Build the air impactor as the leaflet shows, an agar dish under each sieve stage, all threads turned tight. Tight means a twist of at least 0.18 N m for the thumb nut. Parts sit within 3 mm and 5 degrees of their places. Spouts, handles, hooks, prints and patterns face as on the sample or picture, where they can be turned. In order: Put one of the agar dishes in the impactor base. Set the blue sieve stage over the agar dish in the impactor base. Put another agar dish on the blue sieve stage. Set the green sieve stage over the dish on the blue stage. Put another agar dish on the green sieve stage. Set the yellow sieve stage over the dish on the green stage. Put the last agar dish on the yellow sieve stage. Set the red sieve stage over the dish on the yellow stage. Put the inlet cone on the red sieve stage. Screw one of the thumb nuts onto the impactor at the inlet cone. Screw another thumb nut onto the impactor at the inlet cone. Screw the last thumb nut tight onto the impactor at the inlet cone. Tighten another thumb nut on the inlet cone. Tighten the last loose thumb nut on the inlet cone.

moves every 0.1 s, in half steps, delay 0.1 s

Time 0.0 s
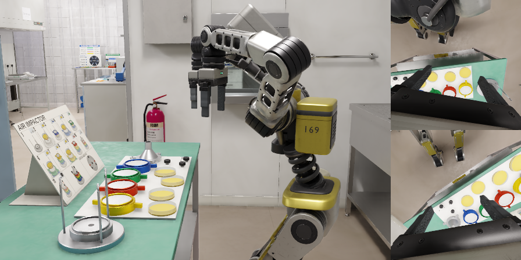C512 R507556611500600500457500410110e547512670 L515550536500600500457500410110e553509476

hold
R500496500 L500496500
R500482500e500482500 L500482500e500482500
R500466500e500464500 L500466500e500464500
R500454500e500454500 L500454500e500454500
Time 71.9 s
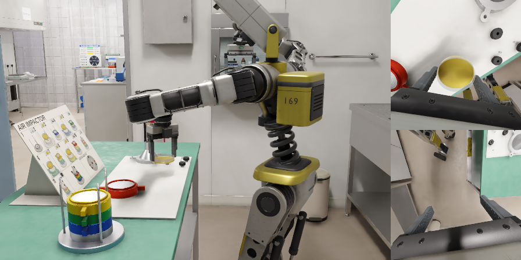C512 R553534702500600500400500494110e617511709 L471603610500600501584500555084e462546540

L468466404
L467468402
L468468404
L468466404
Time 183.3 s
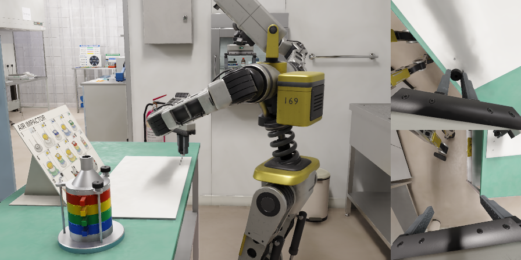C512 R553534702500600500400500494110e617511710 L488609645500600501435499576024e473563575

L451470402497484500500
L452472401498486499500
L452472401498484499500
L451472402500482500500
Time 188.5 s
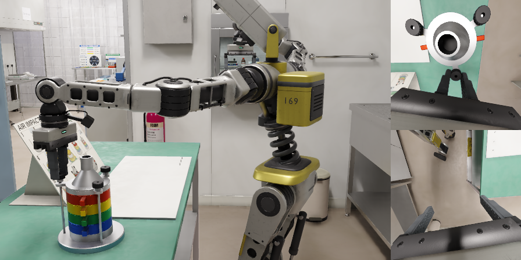C512 R553534702500600500400500494110e617511710 L415581488500600500469500405024e487532491

L500502500498546499500
L500502500500592500500
L501502498501610498500
L501502498501610498500
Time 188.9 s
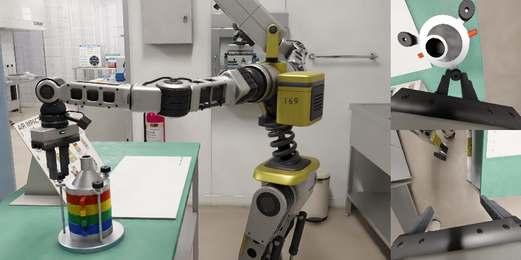C512 R553534702500600500400500494110e617511710 L415581488500600500440500420024e487533491

L501502498501610498500
L501502498501612498500
L501502498501612498500
L501502498501612498500
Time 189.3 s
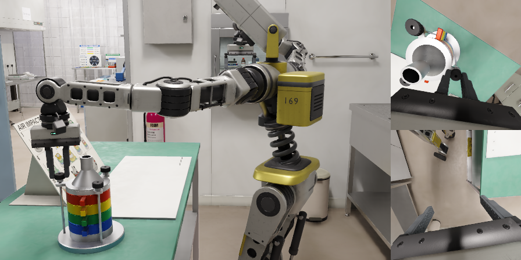C512 R553534702500600500400500494110e617511710 L415581488500600500400500490024e487532491

L500502497501612498500
L500502497501610498500
L498502499501610498500
L498502499500612497500
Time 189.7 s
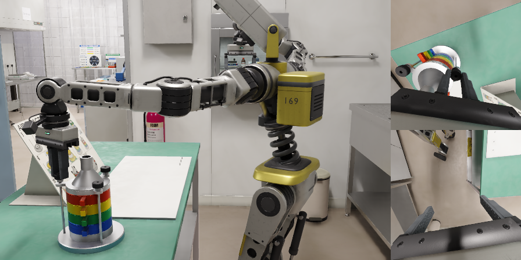C512 R553534702500600500400500494110e617511710 L416581488499600500425499566024e488532490

L498502499501612498500
L498502499501612498500
L498502499500612497500
L498502499501612498500
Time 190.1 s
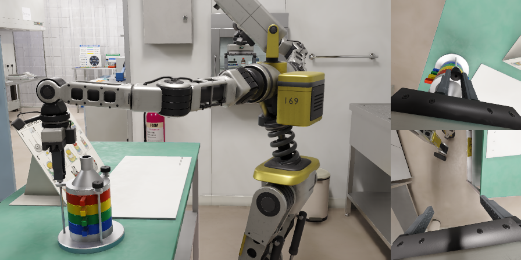C512 R553534702500600500400500494110e617511710 L416581488500600500498500600024e488532490

L497502500501610498500
L497502500501610498500
L497502500501612498500
L499502502501612498500
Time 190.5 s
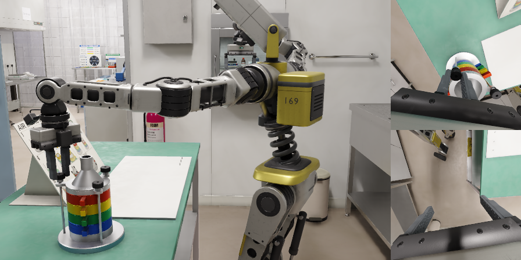C512 R553534702500600500400500494110e617511710 L416581488500600500579500562024e487533491

L499502502501612498500
L499502502501612498500
L499502502501612498500
L499502502501612498500
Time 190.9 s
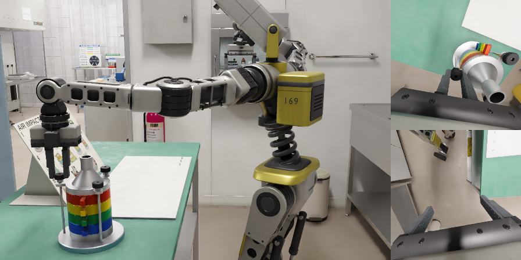C512 R553534702500600500400500494110e617511709 L415581488499600500600501494024e488533490

L499502502501612498500
L500502503501612498500
L502502501500612497500
L502502501500604497510
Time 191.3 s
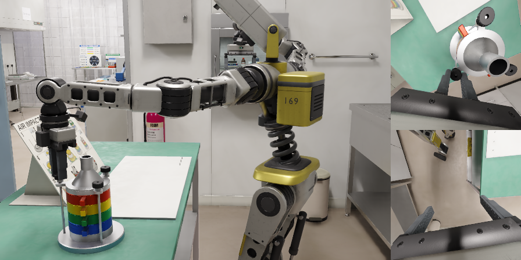C512 R553534702500600500400500494110e617511709 L415581488499600500555501416024e488532490

L502502501500566497509
hold
hold
L500500500500492500500
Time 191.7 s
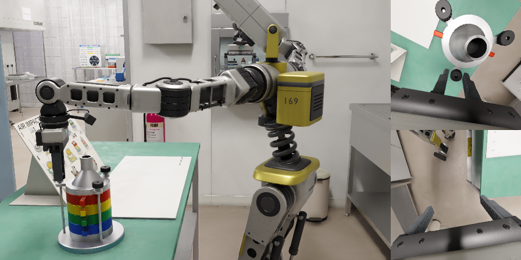C512 R553534702500600500400500494110e617511710 L415582488500600500518500402033e487533491

L500500500500454500500
L500500500500412500500
L500500500498392499500
L500500500498388499500
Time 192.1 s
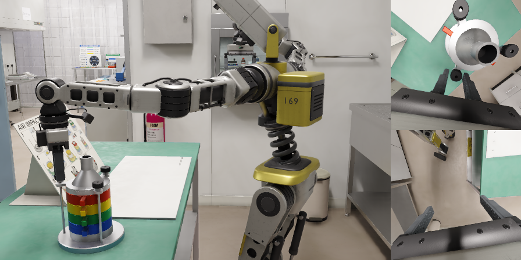C512 R553534702500600500400500494110e617511710 L415581488500600500558500418033e487533491

L500500500499388502500
L500500500499388502500
L500500500499386502500
L498500499500386500500
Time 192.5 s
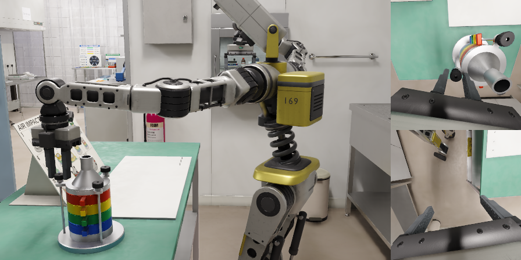C512 R553534702500600500400500494110e617511710 L415582488500600500597500477033e487533491

L498500499500388500500
L500500500500388500500
L502500501497388500500
L500500500497388500500
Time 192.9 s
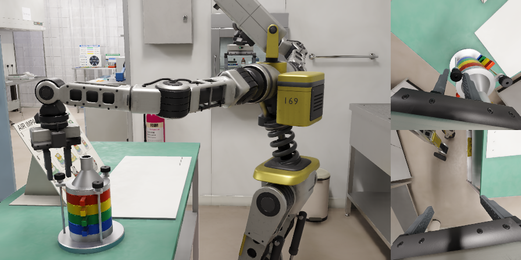C512 R553534702500600500400500494110e617511710 L415582488500600500575500566033e487533491

L500500500500388500500
L500500500500388500500
L500500500499386502500
L500500500497386500500
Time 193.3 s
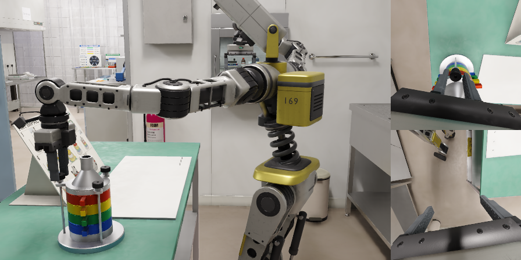C512 R553534702500600500400500494110e617511710 L415581488500600500513500599033e487533491

L501500498498388499500
L500500500500388500500
L500500500499388502500
L500500500499388502500
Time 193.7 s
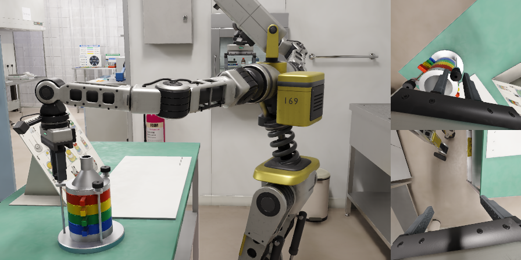C512 R553534702500600500400500494110e617511710 L415582488500600500427500568033e487533491

L500500500500388500500
L500500500500388500500
L500500500498388499500
L500500500498386499500
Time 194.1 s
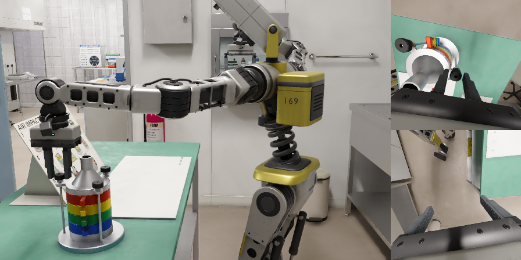C512 R553534702500600500400500494110e617511710 L415582488500600500400500492033e487533491

L500500500499386502500
L500500500499388502500
L500500500500388500500
L500500500500396500500
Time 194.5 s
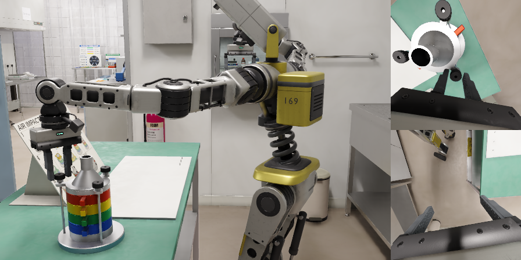C512 R553534702500600500400500494110e617511709 L415581488500600500439500421033e487533491

L500500500500434500500
L500500500500476500500
L500500500500496500500
L500500500500500500481
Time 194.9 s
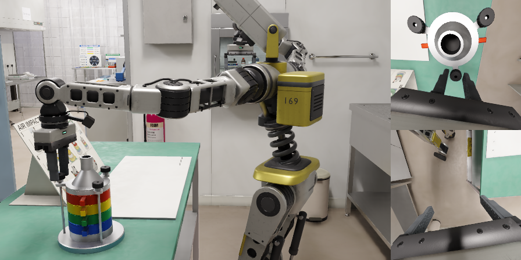C512 R553534702500600500400500494110e617511710 L415581488500600500475500403033e487533491

hold
L500500500
hold
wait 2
L500500500500546500500
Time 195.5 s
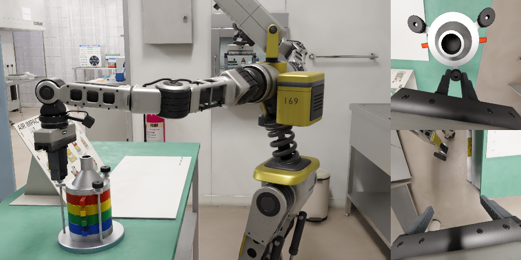C512 R553534702500600500400500494110e617511710 L415581488500600500475500403024e487533491

L500500500500592500500
L500500500500612500500
L500500500501612498500
L500500500501612498500
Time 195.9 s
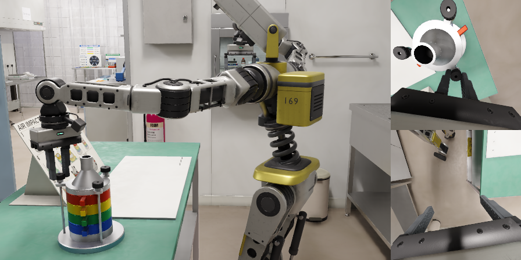C512 R553534702500600500400500494110e617511710 L415581488500600500416500446024e487533491

L500500500501612498500
L500500500501614498500
L500500500501614498500
L500500500501612498500
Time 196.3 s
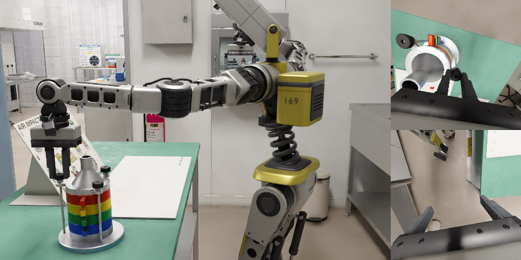C512 R553534702500600500400500494110e617511710 L415582488500600500401500516024e487533491

L500500500501612498500
L500500500501612498500
L498500499501612498500
L498500499500614497500
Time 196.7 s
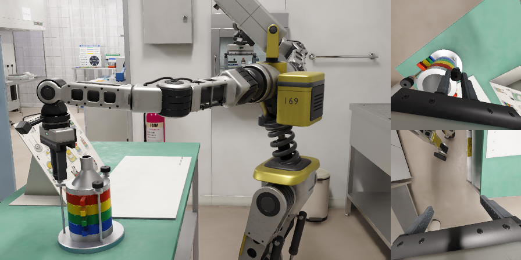C512 R553534702500600500400500494110e617511710 L416582488499600500454500589024e488533490

L498500499500614497500
L500500500500612497500
L500500500500612497500
L499500502500612497500
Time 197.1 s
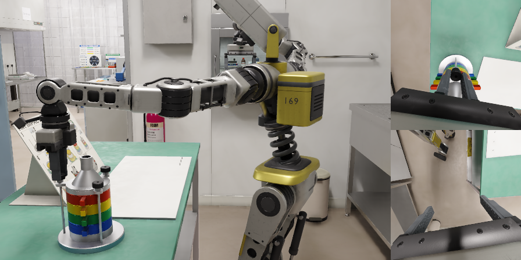C512 R553534702500600500400500494110e617511710 L416582488499600500526500597024e488533490

L499500502501612498500
L499500502501612498500
L499500502501614498500
L499500502501614498500
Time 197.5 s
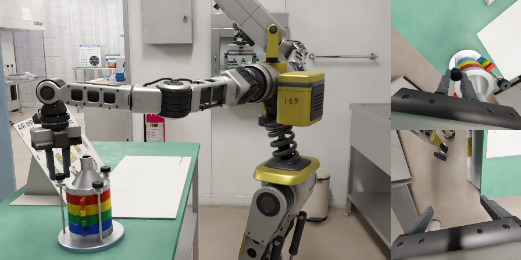C512 R553534702500600500400500494110e617511709 L416582488500600500589500546024e487533491

L499500502501612498500
L499500502501612498500
L499500502501614498500
L499500502501614498500
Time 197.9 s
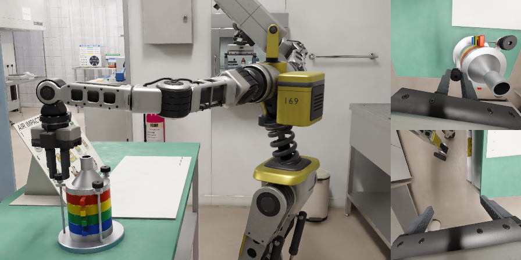C512 R553534702500600500400500494110e617511710 L415582488499600500589501455024e487533491

L500500500501612498500
L500500500500612497500
L500502500500604497510
L500500500500566497509
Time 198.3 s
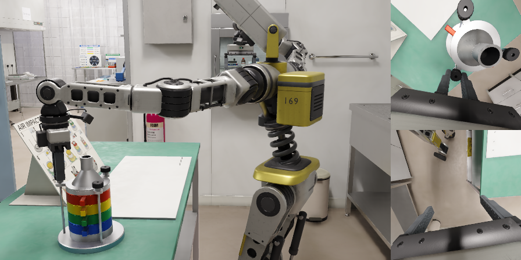C512 R553534702500600500400500494110e617511710 L415582488499600500529500404033e488533490

L502500501500524497500
L502500501
L502500501498492499500
L500500500500454500500
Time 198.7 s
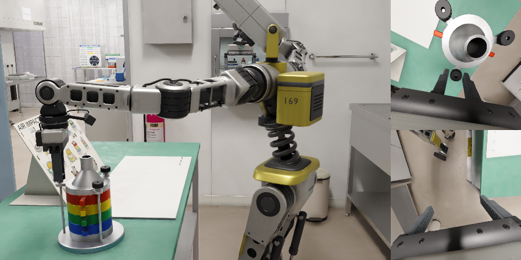C512 R553534702500600500400500494110e617511709 L415582488500600500519500402033e487533491

L500500500500412500500
L501500498500392500500
L500500500500388500500
L500500500497388500500
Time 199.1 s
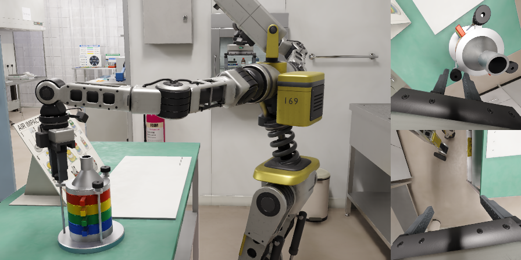C512 R553534702500600500400500494110e617511710 L415582488500600500580500440033e487534491

L500500500497388500500
L499500502500388500500
L500500500500386500500
L500500500499386502500
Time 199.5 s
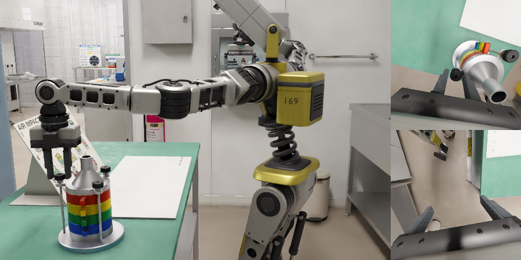C512 R553534702500600500400500494110e617511710 L415582488500600500600500509033e487534491

L500500500499388502500
L500500500500388500500
L500500500500388500500
L500500500498388499500
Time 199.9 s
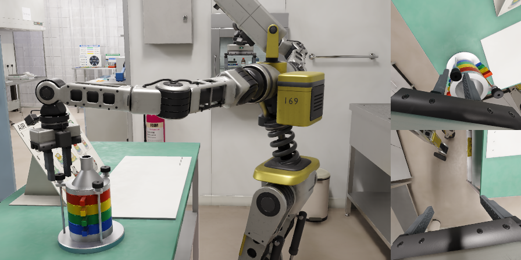C512 R553534702500600500400500494110e617511710 L415582488500600500560500580033e487534491

L500500500497388500500
L499500502499388502500
L500500500499388502500
L500500500500386500500
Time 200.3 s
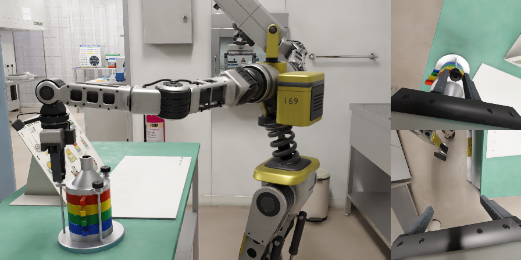C512 R553534702500600500400500494110e617511710 L415582488500600500481500598033e487534491

L500500500500386500500
L500500500500388500500
L500498500498388499500
L500498500498388499500
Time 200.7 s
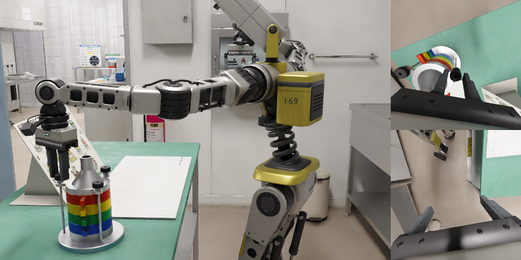C512 R553534702500600500400500494110e617511710 L415582488500600500409500542033e487534491

L500500500499388502500
L501500498499388502500
L500500500500388500500
L499500502500386500500
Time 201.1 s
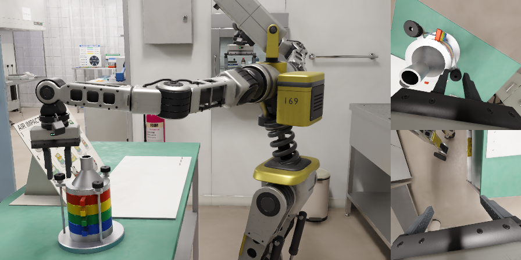C512 R553534702500600500400500494110e617511709 L415581488500600500408500462033e487534491

L500500500498386499500
L501500498498388499500
L500500500500396500500
L500500500500434500500
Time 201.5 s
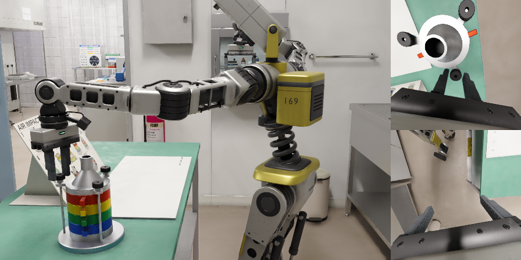C512 R553534702500600500400500494110e617511710 L415581488500600500457500410033e487534491

L500500500500476500500
hold
L500500500500500500481
hold
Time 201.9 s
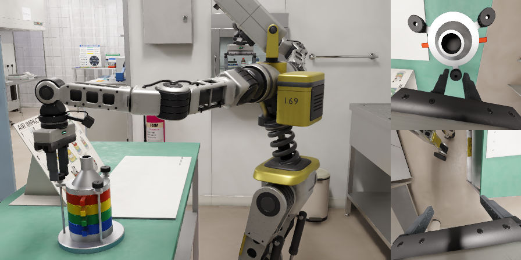C512 R553534702500600500400500494110e617511710 L415581488500600500475500403033e487534491

hold
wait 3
L500500500500546500500
L500500500500592500500
L500500500500612500500
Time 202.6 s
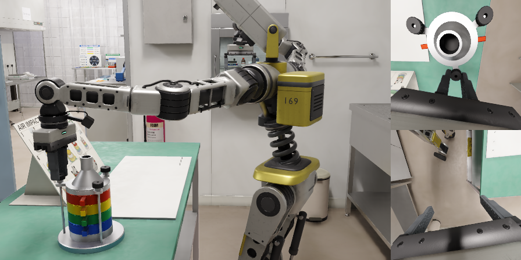C512 R553534702500600500400500494110e617511710 L415581488500600500454500411024e487534491

L500500500500612500500
L501500498500612500500
L501500498501612498500
L500500500501612498500
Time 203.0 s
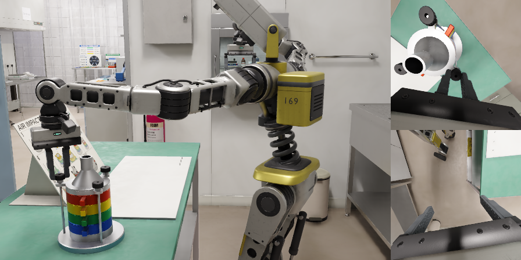C512 R553534702500600500400500494110e617511710 L415581488500600500403500474024e487534491

L498500499501612498500
L498500499501614498500
L498500499501614498500
L498500499501612498500
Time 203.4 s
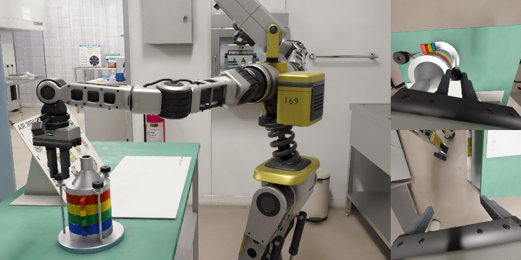C512 R553534702500600500400500494110e617511710 L416582488499600499416500555024e488533491

L498500499501612498500
L498500499501612498500
L498500499501612498500
L497500500500612497500
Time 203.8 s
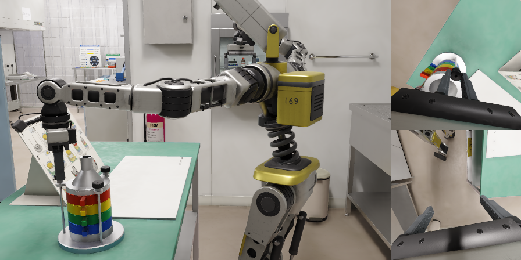C512 R553534702500600500400500494110e617511709 L416582488499600500484500599024e488533490

L497500500500612497500
L497500500501612498500
L497500500501614498500
L499500502501614498500
